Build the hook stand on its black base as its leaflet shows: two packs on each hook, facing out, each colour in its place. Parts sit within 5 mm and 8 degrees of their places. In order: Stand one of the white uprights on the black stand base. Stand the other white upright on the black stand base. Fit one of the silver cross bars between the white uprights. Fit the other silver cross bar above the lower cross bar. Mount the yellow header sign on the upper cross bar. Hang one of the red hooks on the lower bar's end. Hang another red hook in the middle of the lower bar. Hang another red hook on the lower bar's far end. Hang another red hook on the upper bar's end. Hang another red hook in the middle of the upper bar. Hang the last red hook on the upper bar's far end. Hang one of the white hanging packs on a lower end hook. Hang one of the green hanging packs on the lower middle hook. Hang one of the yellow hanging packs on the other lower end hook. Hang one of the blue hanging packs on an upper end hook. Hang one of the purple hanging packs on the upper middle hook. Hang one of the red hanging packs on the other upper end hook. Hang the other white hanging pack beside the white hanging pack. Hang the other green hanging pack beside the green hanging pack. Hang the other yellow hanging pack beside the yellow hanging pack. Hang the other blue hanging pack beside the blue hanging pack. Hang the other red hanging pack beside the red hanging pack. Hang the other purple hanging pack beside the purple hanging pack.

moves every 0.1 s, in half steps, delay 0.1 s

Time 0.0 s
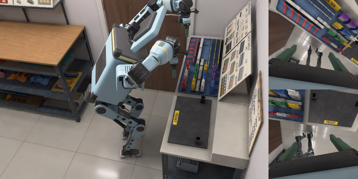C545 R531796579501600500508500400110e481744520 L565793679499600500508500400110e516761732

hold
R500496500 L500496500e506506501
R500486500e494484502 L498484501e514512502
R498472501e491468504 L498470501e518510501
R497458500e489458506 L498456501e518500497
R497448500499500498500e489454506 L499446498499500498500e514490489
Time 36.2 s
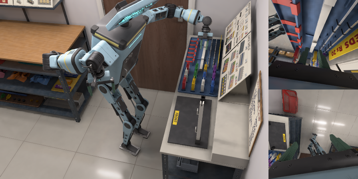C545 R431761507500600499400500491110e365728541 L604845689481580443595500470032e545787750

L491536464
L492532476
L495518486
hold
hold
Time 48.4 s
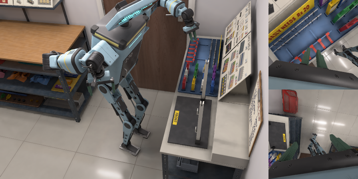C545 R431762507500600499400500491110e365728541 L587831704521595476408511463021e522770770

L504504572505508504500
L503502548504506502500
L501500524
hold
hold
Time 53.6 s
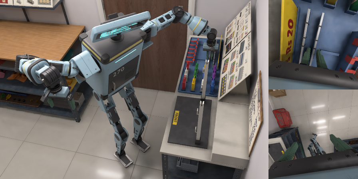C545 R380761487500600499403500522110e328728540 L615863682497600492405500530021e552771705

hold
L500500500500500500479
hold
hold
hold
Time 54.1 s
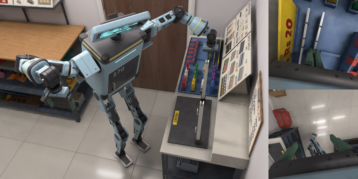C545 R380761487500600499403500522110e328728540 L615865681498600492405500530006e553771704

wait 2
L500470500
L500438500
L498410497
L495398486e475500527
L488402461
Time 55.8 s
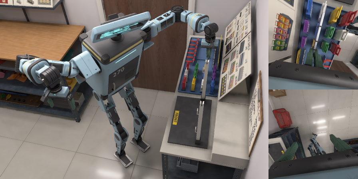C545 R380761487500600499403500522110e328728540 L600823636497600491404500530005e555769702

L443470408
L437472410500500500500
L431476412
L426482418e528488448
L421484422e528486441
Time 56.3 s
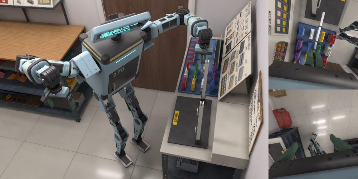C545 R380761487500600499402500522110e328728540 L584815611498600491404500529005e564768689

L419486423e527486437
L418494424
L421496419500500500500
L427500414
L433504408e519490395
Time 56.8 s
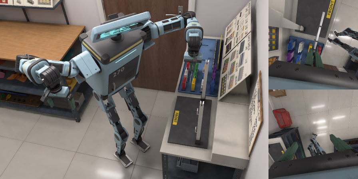C545 R380761487500600499403500522110e328728540 L563813590498600492404500529005e571765670

L439508403e512490390
L448510402e504496386
L454512397e496500385
L461514396501500502500e487502387
L464516397e479504390
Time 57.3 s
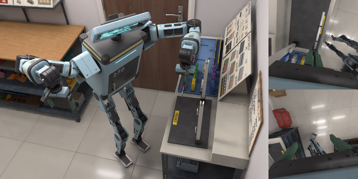C545 R380761487500600499402500522110e328728540 L548815564498600492404500529005e574763640

L469522396e473508395
L473522392e465508398
L481522392e458510401
L486524395e451514406
L504524406500500500500e454514422
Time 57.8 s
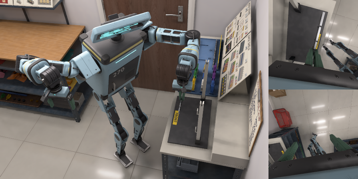C545 R380761487500600499402500522110e328728540 L541820538497600493404500529005e566765611

L522522420e460514437
L534518446e471512459
L534514469500498500500e483508478
L523502487
hold
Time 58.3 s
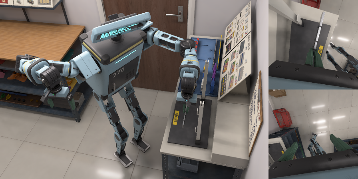C545 R380761487500600499402500522110e328728540 L546826516497600492404499528005e557769596

hold
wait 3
L501500502
hold
hold
hold
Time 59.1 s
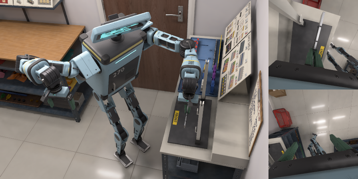C545 R380761487500600499403500522110e328728540 L547826516497600492404500528005e557769596

L518500497502500499500
L536500491
L546500488502498499500
L546498488
L543498490499498498500
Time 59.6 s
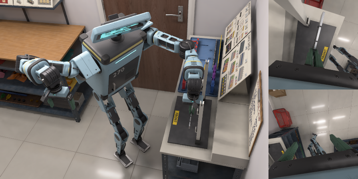C545 R380761487500600499403500522110e328728540 L554826514498600493404500527005e555769595

L534498492499498498500
L525500493
L521500494
L515502496
L508500497
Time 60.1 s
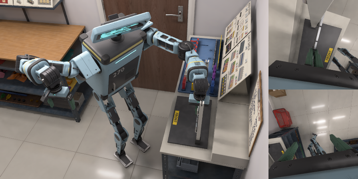C545 R380761487500600499403500522110e328728540 L562826512498600492404501526005e554770593

L501500494
L498500491
L500502493502502499500
L502502496
L503502500500502500500
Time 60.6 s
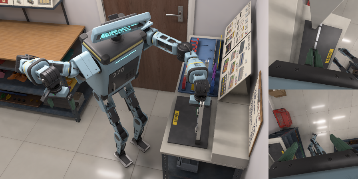C545 R380761487500600499403500522110e328728540 L563827510499600493404501527005e552770591

L501504502
L502508503
L500514503
L500518503
L498522501
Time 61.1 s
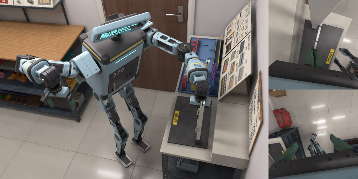C545 R380761487500600499403500522110e328728540 L563829511499600492404501528005e552771591

L500522503
L498520501
L498510501
hold
hold
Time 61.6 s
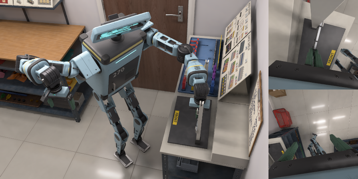C545 R380761487500600499403500522110e328728540 L563834511499600492404501528005e552774591

hold
L500502500500500500515
hold
hold
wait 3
L500474500
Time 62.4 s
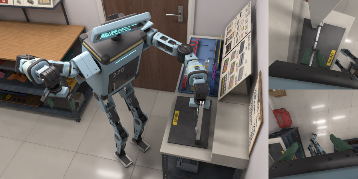C545 R380761487500600499402500522110e328728540 L563834511499600492404501528020e552774591

L496448501e503466500
L485436504
L468446511
L444458522
L431466535
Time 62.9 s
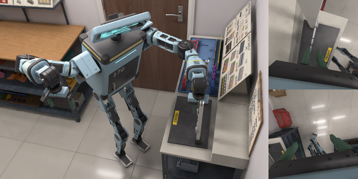C545 R380761487500600499403500522110e328728540 L559822512499600492404501528020e554767593

L441474555
L463476573e543482563
L487480592500500500500e549482578
L506482604e549488591
L517488608e545494599
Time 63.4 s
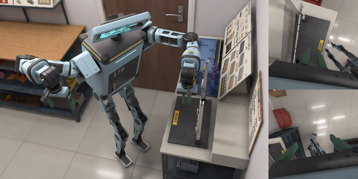C545 R380761487500600499403500522110e328728540 L547815528499600492404502528020e564763608

L519488608
L521492607
L527494608502500499500
L531498607
L534500607
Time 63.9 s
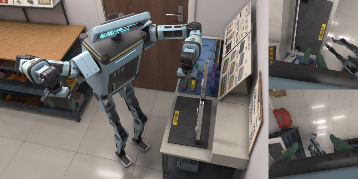C545 R380762487500600499403500522110e328728540 L551812557499600492404502528020e573762635

L537504605e502504612
L542508601500502500500e493506610
L547514598e486510611
L551518594
L557522592
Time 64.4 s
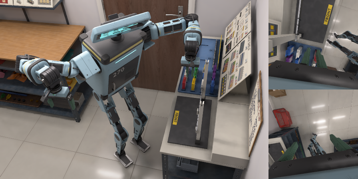C545 R380762487500600499402500522110e328728540 L561814585499600491404502529020e572764666

L561528587
L566532583
L568532579501500502500
L566532580
L563532580
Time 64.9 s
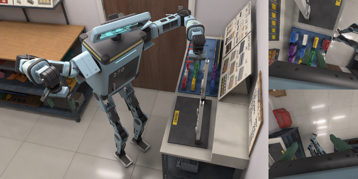C545 R380761487500600499403500522110e328728540 L577821609498600491404501529020e564768689

L563532583
L563532586
L561532587
L560530585500502500500
L560530585
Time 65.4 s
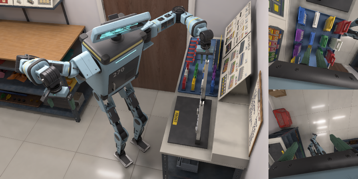C545 R380761487500600499403500522110e328728540 L594830631498600491404500529020e555769702

L558530586
Re498500501 L557530588e486506515
L557530588
L557528588
L553530590
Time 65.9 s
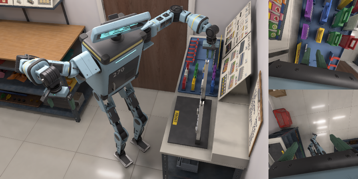C545 R380761487500600499403500522110e328728540 L607837653497600491404500530020e551770706

L553528586
L550532580
L540544563
L526554541
L513552518
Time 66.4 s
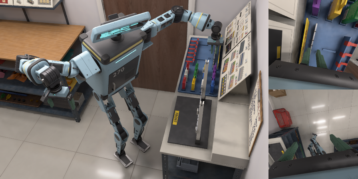C545 R380761487500600499402500522110e328728540 L622847677497600491404500530020e553770704

L504540505
L500524500
hold
L500500500501500502500
hold
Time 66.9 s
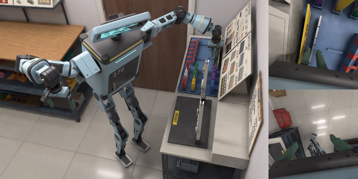C545 R380761487500600499402500522110e328728540 L624856680498600491404501529020e556772701

hold
hold
hold
L500520497500502500500
L502540496502502499500
L502544496
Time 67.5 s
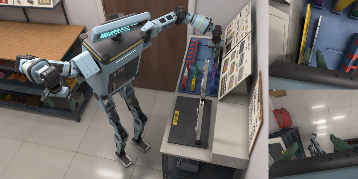C545 R380761487500600499402500522110e328728540 L624857680497600491405500530020e557772700

L500536497
L499520498
hold
hold
L500500500500500500480
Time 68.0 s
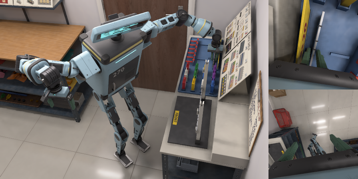C545 R380761487500600499402500522110e328728540 L624865679498600492405500530020e559774697

hold
hold
hold
hold
hold
L500472500
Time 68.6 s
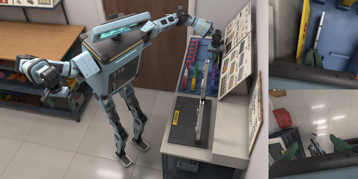C545 R380761487500600499403500522110e328728540 L624865679498600492405500530005e559774697

L500442500
L498414497
L490400490
L478402474
L463418455e476496531
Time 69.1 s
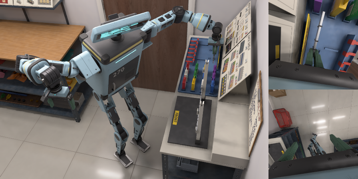C545 R380761487500600499403500522110e328728540 L622846677498600492405500530005e554770703

L450436435e479502526
L442452424
L438458419
L436462418
L436462418
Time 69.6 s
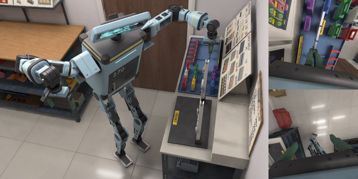C545 R380761487500600499403500522110e328728540 L608831658498600492405500530005e549769708

L436462418
L436462416498500501500
L439462416
L439462416
L437462417
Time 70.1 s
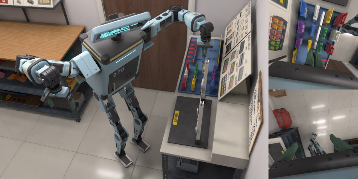C545 R380761487500600499402500522110e328728540 L592820636498600492405500530005e551768706

L436462416
L437462414
L439462416
L440464415498500501500e542484433
L441464416e538482428
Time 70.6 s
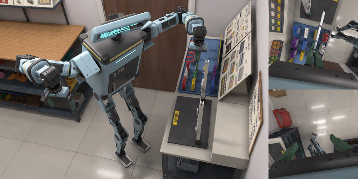C545 R380761487500600499403500522110e328728540 L576810613497600492405500530005e561767694

L442462414e538480421
L443468412500500500500
L449468410
L453470408
L455468404
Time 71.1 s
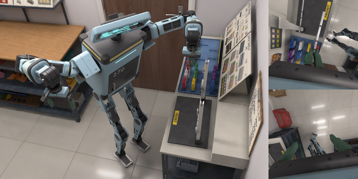C545 R380761487500600499403500522110e328728540 L563802592498600491404500529005e571762672

L458470401e511472392
L462470401500500500500e501468389
L463472402
L464472399500500500500
L467474400
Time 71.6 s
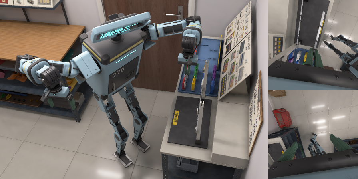C545 R380761487500600499402500522110e328728540 L551793563498600492404500529005e573755642

L468474399500498500500
L471476399e463476402
L473476398500500500500e456474405
L474476399
L479480403
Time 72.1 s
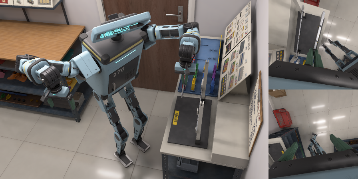C545 R380761487499600499403500522110e328728540 L544787535497600492404500528005e565749614

L497486414
L518496431
L529506453
L532508473
L522506489500500500500
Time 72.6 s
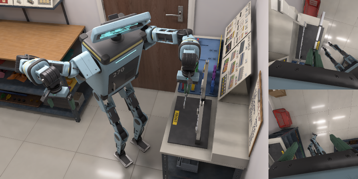C545 R380761487500600499403500522110e328728540 L546785516498600492404500528005e553748596

hold
L503500500
hold
L504500499
L518500497502498499500
L531500494
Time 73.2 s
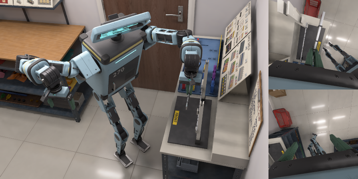C545 R380761487500600499403500522110e328728540 L548786515498600492404500528005e552749594

L541502491502498499500
L544502489502498499500
L540502490502496499500
L532500493
L525500496
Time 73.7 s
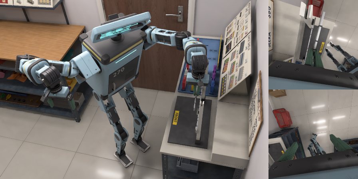C545 R380761487500600499402500522110e328728540 L558786513498600493403500526005e549749591

L519500495
L512502496
L506500495
L502500493
L498500491
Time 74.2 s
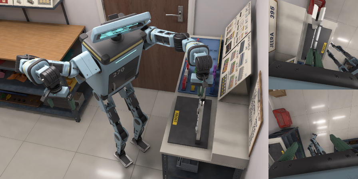C545 R380761487500600499402500522110e328728540 L563787512499600492403501526005e546750589

L500502493503502500500
L503502498503504500500
L503502500
L502504503
L501508504500500500500
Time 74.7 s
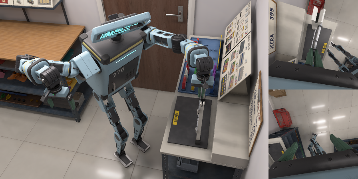C545 R380761487500600499403500522110e328728540 L563787510498600493404500527005e543750586

L500512503
L498518501
L498522501
L500522503
L500518503e509504508
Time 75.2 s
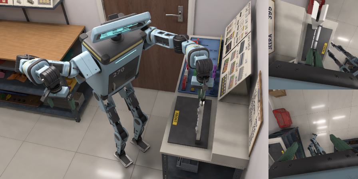C545 R380761487500600499403500522110e328728540 L563791511498600493404500527005e546752588

L498512501e505500506
Le500498503
hold
hold
L501504502500500500515
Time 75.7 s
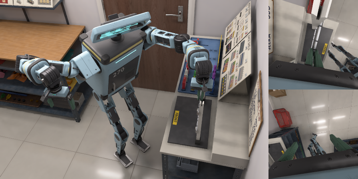C545 R380761487500600499403500522110e328728540 L563794511498600493404500527005e547753589

hold
hold
L499498498
hold
hold
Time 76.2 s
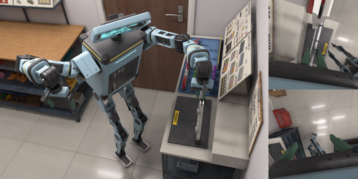C545 R380761487500600499402500522110e328728540 L563794511498600493404500527020e548753589

hold
L500474500
L496448501
L481438505
L466448511
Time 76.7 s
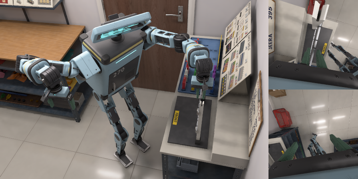C545 R380761487500600499402500522110e328728540 L563788511498600493404500527020e546750588

L447460520
L434470532
L447484550e544490555
L472494566498500501500e554494567
L503504583
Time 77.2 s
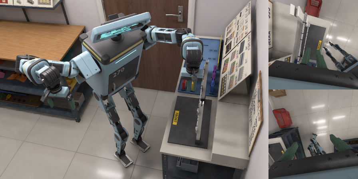C545 R380761487500600499403500522110e328728540 L550779518499600493404501528020e552745596

L525512596
L535518602
L536518603500500500500e551516600
L537520602e542516601
L539520601500500500500e534520605
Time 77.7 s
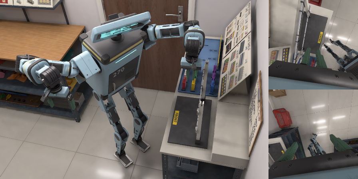C545 R380761487500600499402500522110e328728540 L553781540498600492404500528020e567748620

L543522600498500501500e527524605
L545526599e520526605
L543526596498502501500e511526604
L544526595497502500500
L549528594496500498500
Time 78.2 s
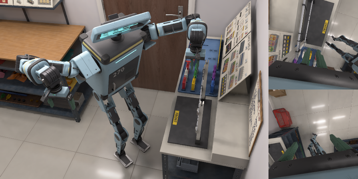C545 R380761487500600499402500522110e328728540 L565788570498599489404501528020e573755649

L551530590494500499500
L552530588496502501500
L553532586496502501500
L556536583493500500500
L557536582492500499500
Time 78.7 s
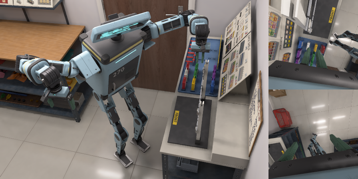C545 R380761487500600499403500522110e328728540 L578796594498599484404502529020e569763676

L559538581492502499500
L560538580492502499500
L559538581493500500500
L557538582493500500500
L554538582494500499500
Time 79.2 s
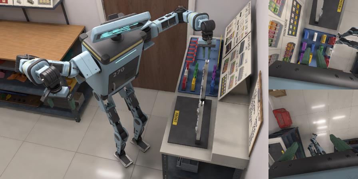C545 R380761487500600499403500522110e328728540 L592805614498597477405505530020e559767696

L556540583494502499500
L554540584e476506531
L554538584497500500500e481508525
L554536584e486508518
L553536586497500500500
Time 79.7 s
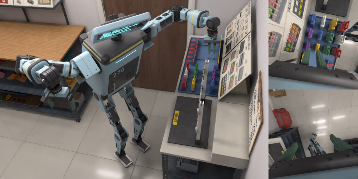C545 R380762487500600499402500522110e329728540 L607817639497596472405506530020e552769706

L551540587
L552540588
L551536587
L548536587499500498500
L547538585
